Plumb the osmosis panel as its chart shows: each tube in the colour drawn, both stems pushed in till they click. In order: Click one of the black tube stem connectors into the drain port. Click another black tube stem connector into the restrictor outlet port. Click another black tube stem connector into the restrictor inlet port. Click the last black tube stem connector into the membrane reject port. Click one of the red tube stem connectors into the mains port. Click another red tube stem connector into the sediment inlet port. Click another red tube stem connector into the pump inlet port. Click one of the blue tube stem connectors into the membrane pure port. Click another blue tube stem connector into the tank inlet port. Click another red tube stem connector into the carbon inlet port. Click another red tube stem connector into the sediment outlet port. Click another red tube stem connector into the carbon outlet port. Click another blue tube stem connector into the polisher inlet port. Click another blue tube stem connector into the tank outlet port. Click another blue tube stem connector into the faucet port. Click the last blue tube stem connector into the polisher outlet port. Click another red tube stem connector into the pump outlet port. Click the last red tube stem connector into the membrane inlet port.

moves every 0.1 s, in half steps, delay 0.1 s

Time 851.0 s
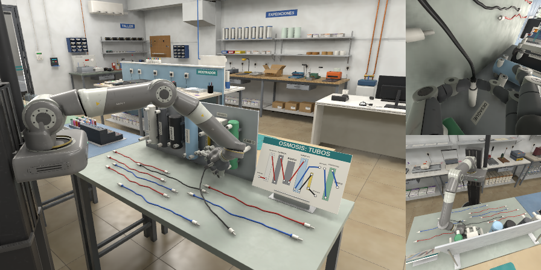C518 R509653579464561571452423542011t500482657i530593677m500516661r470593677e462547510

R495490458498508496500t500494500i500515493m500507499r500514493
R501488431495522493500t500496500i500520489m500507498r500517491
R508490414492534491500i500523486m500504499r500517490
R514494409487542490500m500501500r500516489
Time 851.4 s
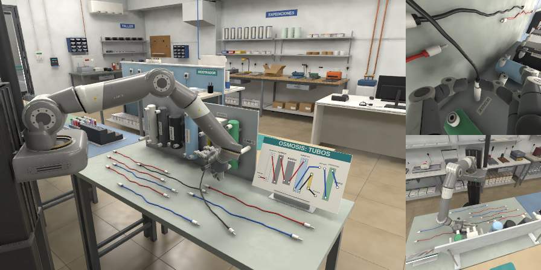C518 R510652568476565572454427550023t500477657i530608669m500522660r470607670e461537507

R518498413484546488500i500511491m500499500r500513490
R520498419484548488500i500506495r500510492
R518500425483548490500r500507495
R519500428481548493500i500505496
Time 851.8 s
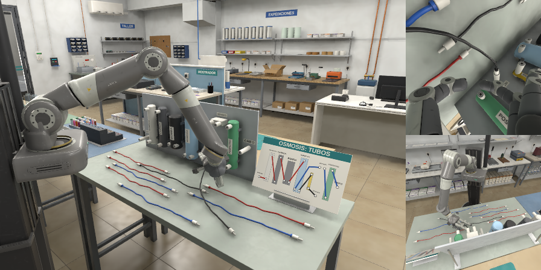C518 R514651549507573568471436571023t500476657i530621661m500522660r470621659e457519503

R519500432480548495500
R519498432480548495500
R516498433479548497500
R516496433478548499500
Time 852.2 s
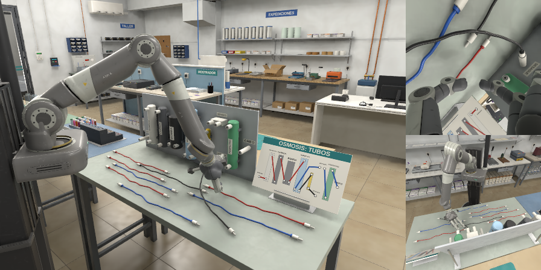C518 R519651533532581549498449586023t500476657i530624657m500522660r470624657e451509504

R516496433478548501500
R515496430476548505500
R516492428478548506500
R514494436480542507500
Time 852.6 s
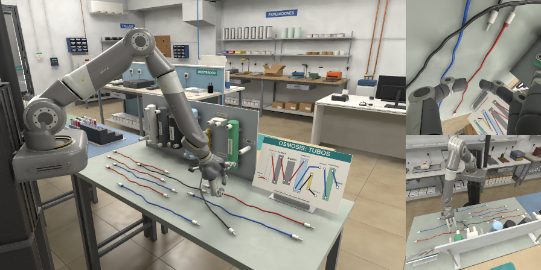C518 R522651516543588521531464588023t500476657i530625657m500522660r470624658e446504508

R512496447484534507500
R515494451487528506500
R516492440486532508500e524494403
R517490420483540513500e524504412
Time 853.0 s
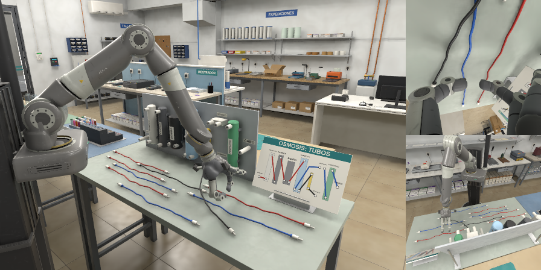C518 R525650503540591499555476580023t500476657i530625657m500522660r470624658e447501500

R513492406484544516500e522512430
R510494399485546517500e523520441
R508498398491542516500e518522453
R509504406496536507500e513518461
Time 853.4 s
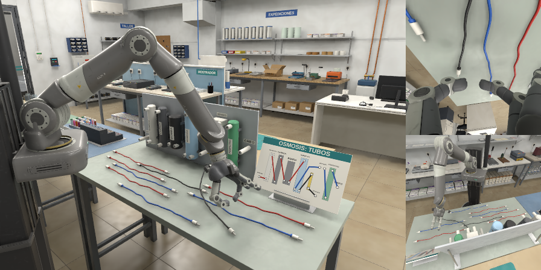C518 R527648481525594478581492558023t500476657i530625657m500522660r470624658e452503483

R506510427499524502500e512516472
R503516455500512500500e509514484
R501514478
R500508493
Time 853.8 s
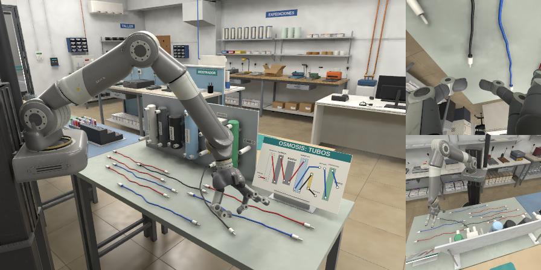C518 R528651467519595474589494545023t500476657i530625657m500522660r470624658e454507476

hold
hold
hold
R498514503
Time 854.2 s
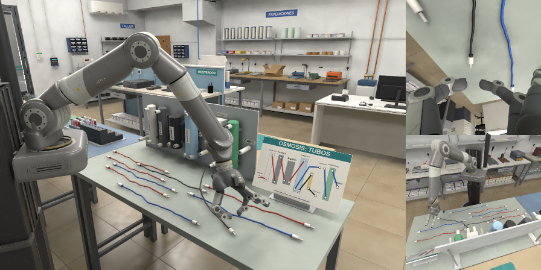C518 R528651467520594474589494545023t500476657i530625657m500522660r470624658e455507476

R493532508499498502500
R491548511497496501500
R494556510498496499500
R495558509500496500500
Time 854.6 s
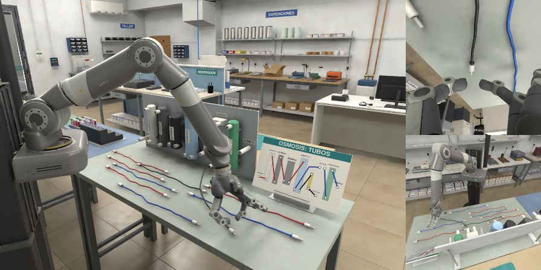C518 R526659469520594473588495547023t500476657i530625657m500522660r470624658e457511479

R497552505500496500500
R497538501
R499520502
R500508500
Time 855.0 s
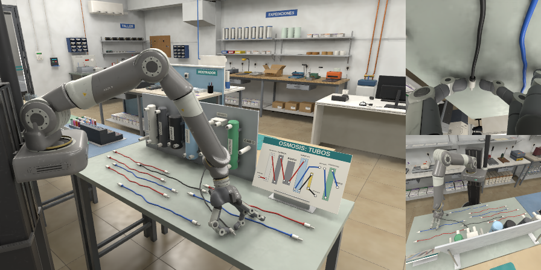C518 R526669469520594473587495549023t500476657i530625657m500522660r470624658e461519482

Rt500500501
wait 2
Rt500504501m500495500
hold
Rm500495500
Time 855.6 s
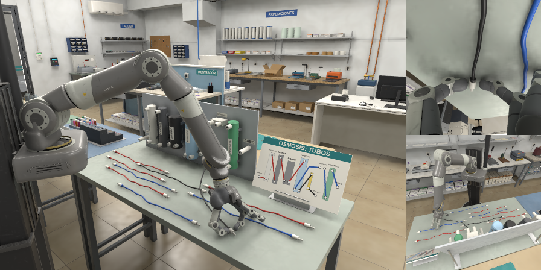C518 R526669469520594473587495549021t500477657i530625657m500521660r470624658e461520482

Rt500503501m500495500
Rm500495500
Rt500503501m500495500
Rt500499501m500499500
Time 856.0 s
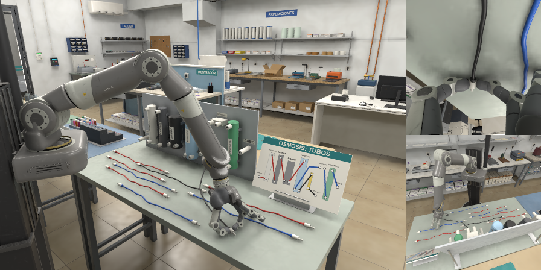C518 R526669469520594473587495549011t500480657i530625657m500515660r470624658e461520482

Rt500503498i500497502m500492495r500499501
Rt500508495i500494505m500484490r500495504
Rt500512493i500493506m500480486r500491507
Ri500492506m500481488r500492507
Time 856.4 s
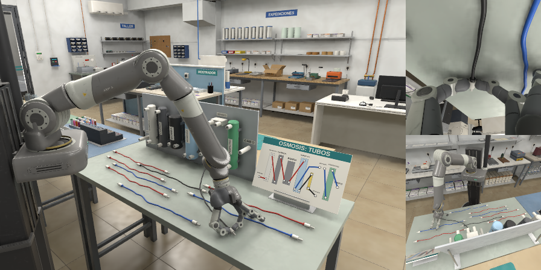C518 R526670469520594474587495549008t500481656i530623658m500512659r470622659e461520482

Rt500513494m500480488r500492506
Ri500492506r500492506
Ri500492506r500492505
Rr500492505
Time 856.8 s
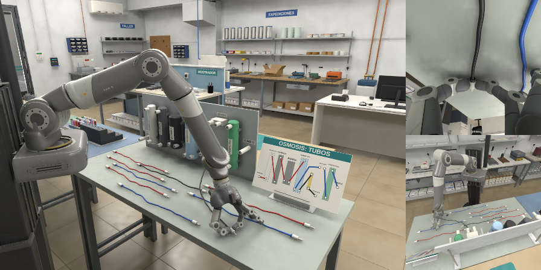C518 R526669470521594474587494549007t500482657i530621660m500512659r470612667e461520482

R497490501t500518489i500492506m500471480
R496468502498496503500t500520487m500468476r500494503
R490444517497486501500t500522486i500492506m500467475r500495503
R480422539499474497500t500520488i500492505m500469478r500495503
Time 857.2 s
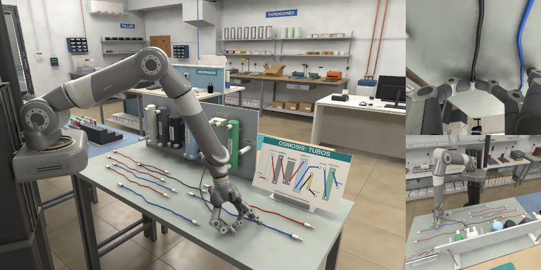C518 R526666470521594474587495550007t500482657i530614665m500512660r470604672e460517482

R467422564500464496500t500518490i500492505m500472481r500495502
R456442583504458493500t500520488i500492505m500469477r500498501e450430542
R459468578507462492500t500522485i500492505m500466473r500498500e456452551
R471486555506474494500i500491504r500498501e469474549
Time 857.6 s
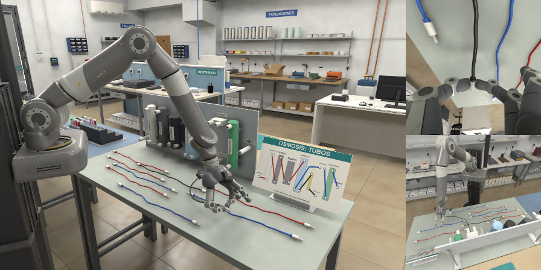C518 R521652480529594480574492567006t500483657i530606670m500512660r470598675e450501489

R480496539505482496500i500493504e477488551
R481498533505482496500i500494502r500497501
R478498534505482496500t500519488i500495502m500470478r500497501
R480498535504484498500t500516490i500493503m500474482r500494502
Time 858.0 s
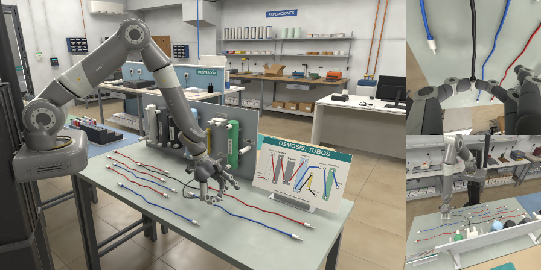C518 R514649493537593492557485581006t500483658i530596676m500512660r470596676e443497503

R476498546506476497500t500513493i500492503m500479487r500493503
R464498562511464493500t500510494i500496502m500483489r500496502
R455496578513456489500t500511494i500501500m500481489r500501500
R451498585515452490500t500514492i500505498m500478486r500504498
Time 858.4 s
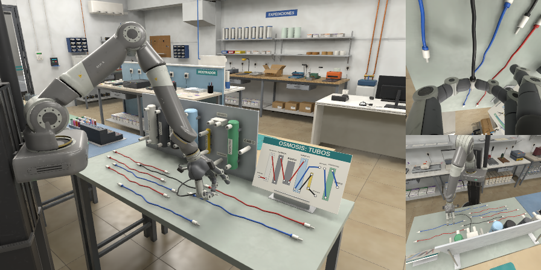C518 R508649504540591505539478590007t500482658i530588679m500512660r470589679e435499520

R450500582519450495500t500516490m500475482r500504498
R449500579520448498500t500518488i500503498m500472479e504502498
R449498584522448499500t500520487i500502499m500469477r500502499e509504492
R448496590522446501500t500522485m500466473e515504486
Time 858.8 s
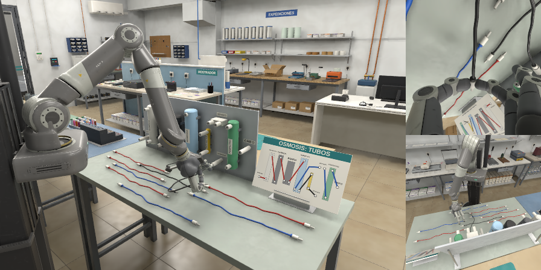C518 R497648523538587531502465594006t500483658i530593677m500512660r470593677e432500526

R449494588520446505500e518506485
R453494588519448507500e519508488
R460494597520448509500e520518493
R469492605519448511500e521526500
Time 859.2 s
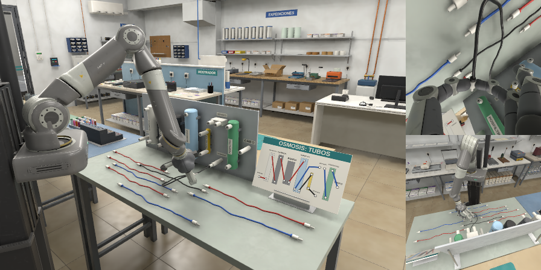C518 R485646543519581556467452581006t500483658i530594676m500512660r470594676e434501524

R485490609516450512500e521534508
R502492612515454514500e528546512
R520494609514458513500e532558512
R538496598510466511500
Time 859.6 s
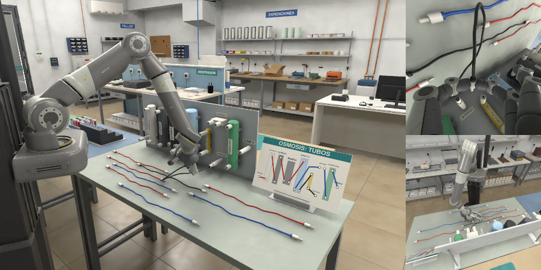C518 R481644568489573567445439558006t500483658i530594676m500512660r470594676e438509526

R543496578507476508500t500521486m500467475
R535498551504486505500t500519487m500470477
R522498529t500517489i500499501m500472481r500499500
Rt500515491m500475484r500499501
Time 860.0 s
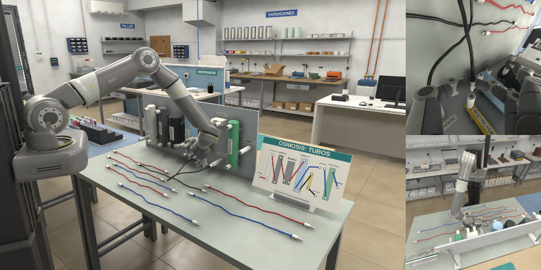C518 R488644585471569566439433543006t500483658i530594676m500512660r470594676e445521528

R502498504t500512493i500497501m500480488r500497501
Rt500510494i500498500m500483490r500499501
Ri500500499
R500500500501500498500i500502499r500502499
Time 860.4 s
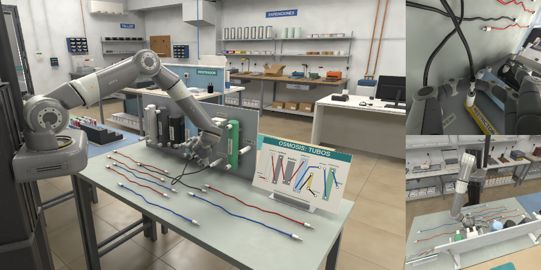C518 R489644587471568567439433542006t500483658i530591677m500512661r470592677e445522528

hold
R502500504500502500500
R508500509498502503500
R509500512
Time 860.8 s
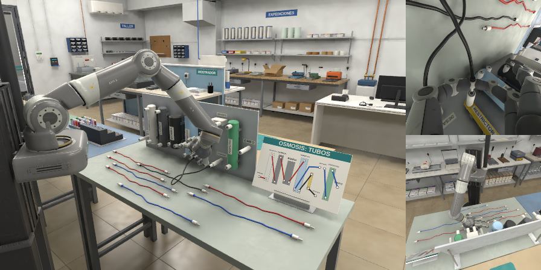C518 R490644587472568567439433542007t500483658i530593676m500512661r470593677e445522528

R509500512
R507498508
R506498506
R506500506
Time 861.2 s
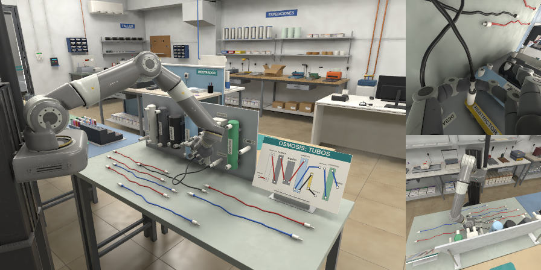C518 R492644589471569567440433543007t500483658i530593676m500512661r470594676e446524529

R505500507
R506500506t500512493i500501500m500481488r500501500
R507500508t500514492m500477486
R510498511t500516490m500474482
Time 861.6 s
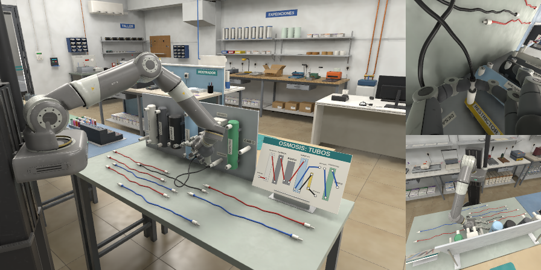C518 R492644590471569567440433543007t500483657i530594676m500512661r470594676e446525529

R509498512t500518489m500471480
R510500511t500520487m500469476
R507500508t500522485m500466473
hold
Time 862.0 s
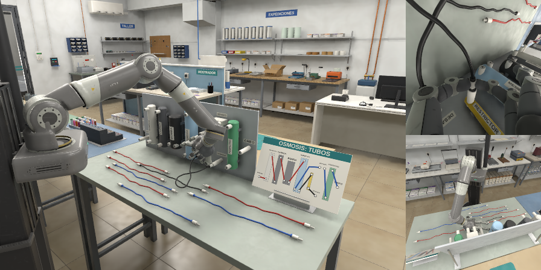C518 R493644591470568567440432542006t500483657i530595676m500513661r470595676e446526529

hold
R502500504t500516490m500474482
R502500501501500498500t500505498m500491496
Rt500499500m500501500
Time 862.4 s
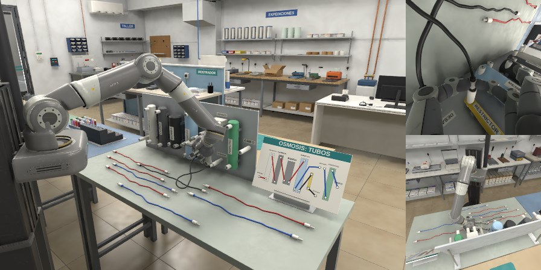C518 R493644591471568567440432542006t500483657i530595676m500513661r470595676e446526529

R502500501t500498500m500502500
Rt500496500m500503500
R498500499t500496500m500503500
R490500489496502502500
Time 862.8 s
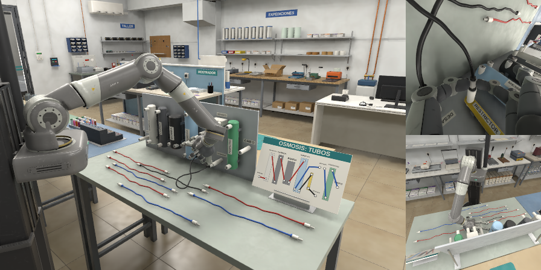C518 R493644591471568567439433542012t500480658i530595676m500516661r470595676e446526529

R483498481495506504500t500499500i500504498m500503500r500504498
R481496477496506502500t500501500i500515492m500502499r500516491
R481496477496506502500i500520489m500501499r500517491
R487498486i500519488r500516490
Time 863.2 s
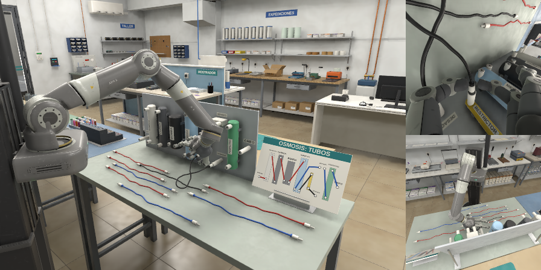C518 R490643587472569566442433546016t500479658i530603672m500518661r470604672e445522529

Ri500515489r500515489
Ri500510492r500512490
Ri500507494
Rt500504500m500496500r500505496
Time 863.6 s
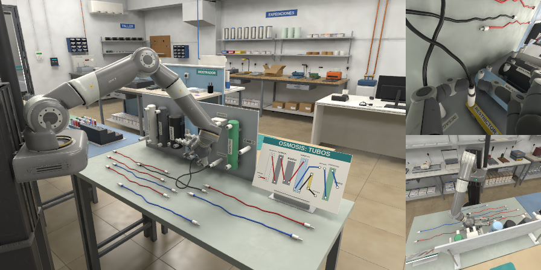C518 R489643586472570566443433547016t500479658i530622659m500518660r470621660e444520529

Rt500505500i500502498m500495500
Rm500495500
Rt500504500m500495500
Rt500504500m500495500
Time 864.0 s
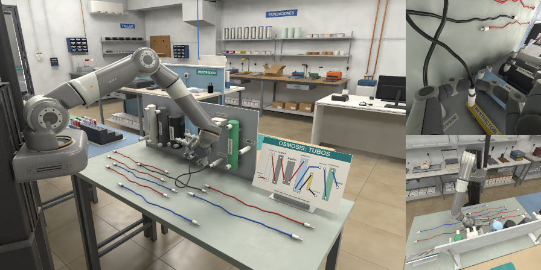C518 R489643586472570566443433547007t500483658i530624657m500514660r470625656e444520529

Rt500504500m500495500
Rt500504500m500495500
Rt500505500m500495500
Rt500505499m500494499
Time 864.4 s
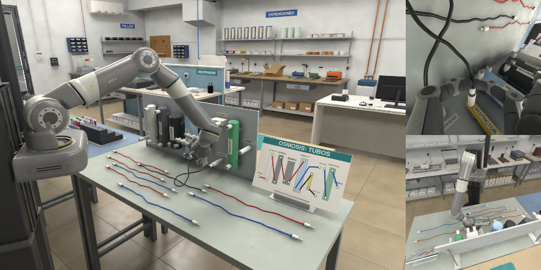C518 R489643586472570566443433547000t500486659i530624657m500509661r470625657e444521529

Rt500501498m500497498
Rt500507495i500497503m500488493r500497502
Rt500513491i500494505m500480486r500494505
Rt500517489i500493506m500475482r500493506
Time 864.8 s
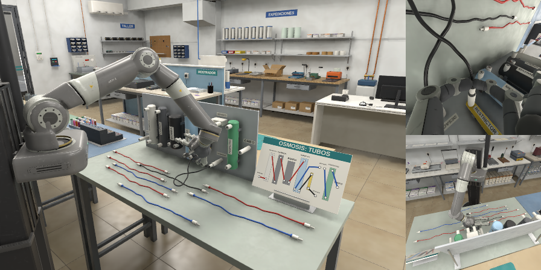C518 R489643586472570566443433547000t500486659i530623658m500508661r470623659e444520528

Ri500492506r500492506
Ri500492506r500492506
Ri500492506r500492506
Ri500492505r500492505
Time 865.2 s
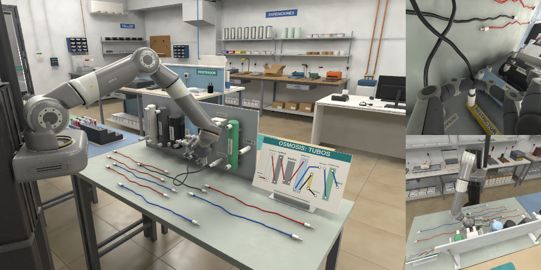C518 R489643586472570566443433547000t500487659i530614666m500508661r470614666e444520529

R501500503i500492505r500492505
R502500504i500492505r500492505
R505500507i500492505r500492505
R508500509i500492504r500492504
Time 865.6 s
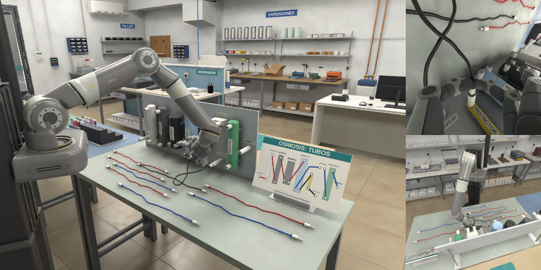C518 R489643586472570566443433547000t500487659i530604672m500508661r470604672e444521529

R511498513i500494503r500495502
R513498517i500496502r500497501
R516496521i500496502r500496501
R518496524i500497501
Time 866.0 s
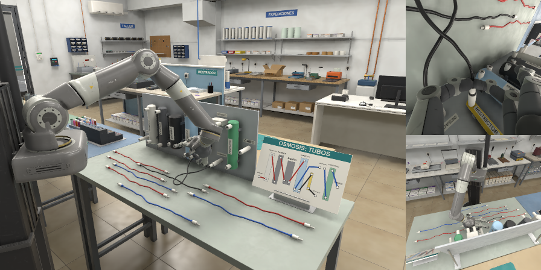C518 R490643587472570566443432547000t500487659i530597675m500508661r470597675e444522529

hold
hold
R517496526
R521494528
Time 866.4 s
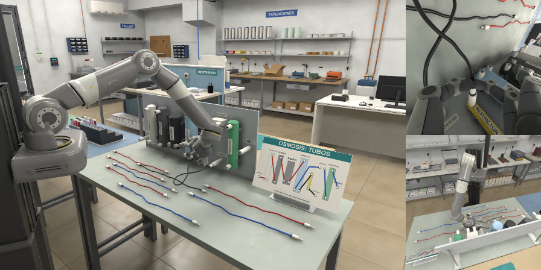C518 R490643587471570566443432547000t500487658i530594676m500508661r470594676e445523529

hold
R517494526
R514498524
R513500526
R514500524
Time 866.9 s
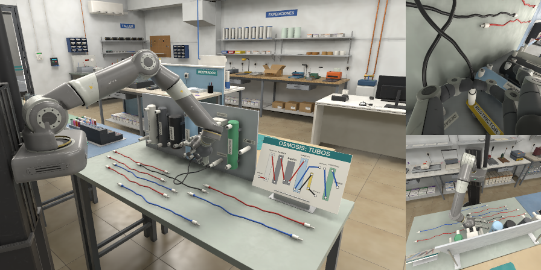C518 R491643588472570566443433547000t500487658i530594676m500508661r470594676e445523529

hold
R516500523
R517498522
R516498523
R514498524
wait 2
R511500518t500513491i500503499m500478485r500503499
R506500513t500504495i500514493m500492492r500512494
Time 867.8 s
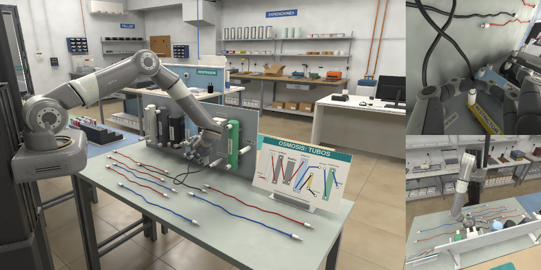C518 R491643588472570566443433547000t500487658i530594676m500508661r470594676e445523529

R502500508t500493499i500521487m500507498r500522488
R499500502t500489500i500524484m500513500r500521487
Rt500488501i500518487m500515501r500516489
R499498495i500510493m500509501r500511491
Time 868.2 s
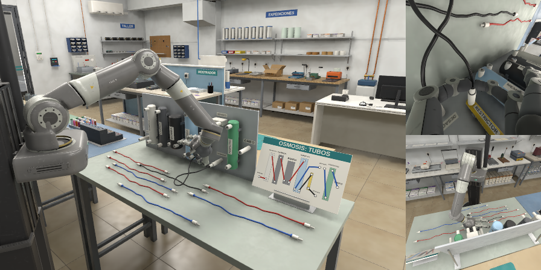C518 R490643588472570566443432547007t500483657i530614665m500513659r470613666e444522529

R493490480500498500500t500497501i500504496
R483480465498494499500
R466460450494484494500i500502498
R449440445493474489500t500501500e456432504
